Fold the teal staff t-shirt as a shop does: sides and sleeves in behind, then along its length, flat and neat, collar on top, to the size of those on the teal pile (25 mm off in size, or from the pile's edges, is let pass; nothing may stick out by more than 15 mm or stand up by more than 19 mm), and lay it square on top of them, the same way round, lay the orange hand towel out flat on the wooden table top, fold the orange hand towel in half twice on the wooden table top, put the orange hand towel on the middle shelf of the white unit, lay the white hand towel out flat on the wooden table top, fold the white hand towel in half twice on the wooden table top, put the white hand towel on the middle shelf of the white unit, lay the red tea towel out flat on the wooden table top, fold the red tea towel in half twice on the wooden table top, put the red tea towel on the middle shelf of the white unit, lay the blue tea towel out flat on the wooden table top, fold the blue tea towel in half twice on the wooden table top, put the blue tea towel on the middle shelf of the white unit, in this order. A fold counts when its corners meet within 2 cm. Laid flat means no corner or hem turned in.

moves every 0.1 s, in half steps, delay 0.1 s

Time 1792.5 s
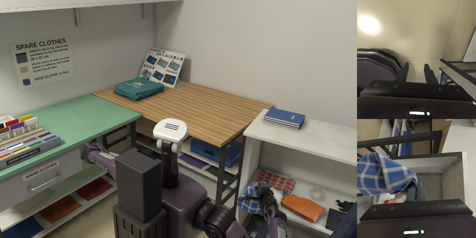C525 R616746568511518598500402518005e601748426 L481796579514598517561478576041e402704571

R485508498500530503500 L548470527507500493500
R485508498499530501500 L548470527509500495500
R483506496500530500500 L549470528507500496500
R485506495501530501500 L549470528506500495500
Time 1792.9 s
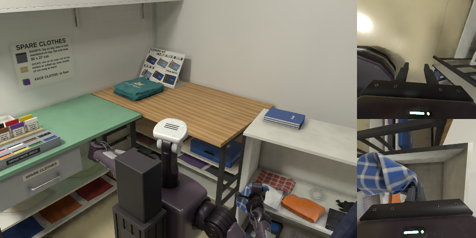C525 R613748568535518592505402518005e594756429 L493789586518596523560471575041e409705578

R486506496501530501500 L548468527507500493500e538496528
R485506498500530500500 L548470527507500493500
R485506498499532501500 L549470528507500493500
R486508496499532501500 L548470527506500495500
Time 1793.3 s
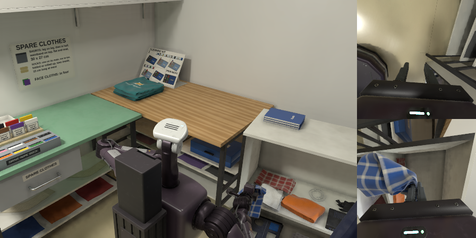C525 R609750567555520581511402516005e586765439 L504782593522593528558464573041e417705584

R486506496500530500500 L548468527507500496500
R486506496500530500500 L547470525509500495500
R487504498500526500500 L540474521506500495500
R490502498500520500500e450518552 L528482513504500496500
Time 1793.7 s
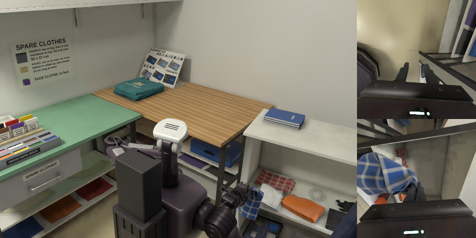C525 R606752567569521570515402515005e576772455 L513777598525591532557459571041e424704589

Re466510528 L514490506
R500498497500504500500 L504494502
hold
hold
